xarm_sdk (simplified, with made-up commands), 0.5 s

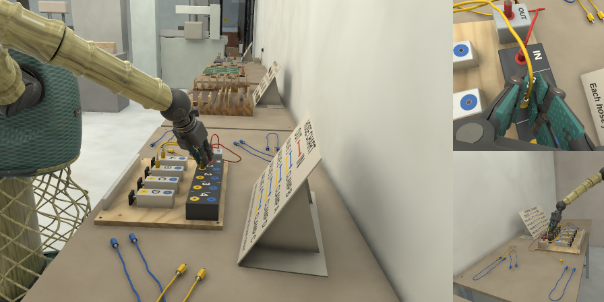R 695 -291 105, 32 51 -80, 85 -53 0, 12. Base. Camera 747 -1374 501, 1 94 -33, 100 -1 3
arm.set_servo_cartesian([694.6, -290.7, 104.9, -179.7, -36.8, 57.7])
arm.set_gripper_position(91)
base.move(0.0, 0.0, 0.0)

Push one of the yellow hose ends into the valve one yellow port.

arm.set_servo_cartesian([694.5, -290.6, 107.4, -179.4, -36.9, 57.5])
arm.set_gripper_position(191)
